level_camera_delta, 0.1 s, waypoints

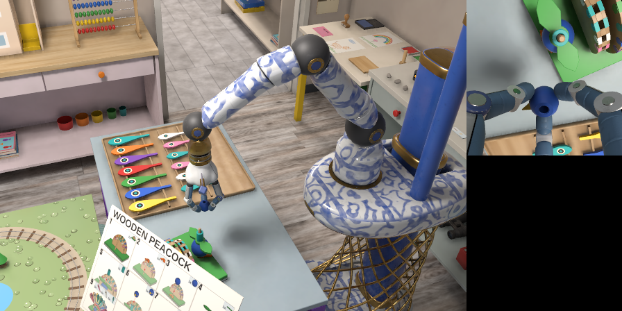R -61 979 1017, 6 99 -9, -91 9 41, 26, tips 0 -20 146, 17 10 147, -20 11 146. Base. Camera 1140, 1 62 78, 100 -2 0

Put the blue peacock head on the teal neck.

R495495470505500502485t500505498i493496497m506497498 B500499500
